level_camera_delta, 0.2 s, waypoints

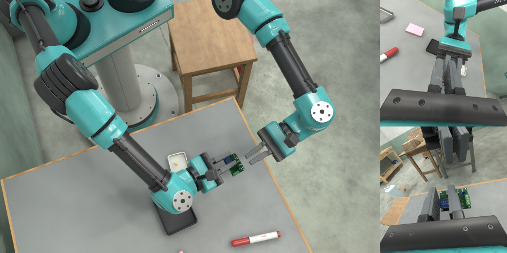R 94 1041 365, 85 12 51, 49 19 -85, 18. L 151 988 353, -83 23 -51, -55 -21 81, 8. Camera 1147, -1 91 41, 100 1 0

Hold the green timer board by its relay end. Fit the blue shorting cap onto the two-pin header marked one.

R521516485492506515482 L505501506508500490501
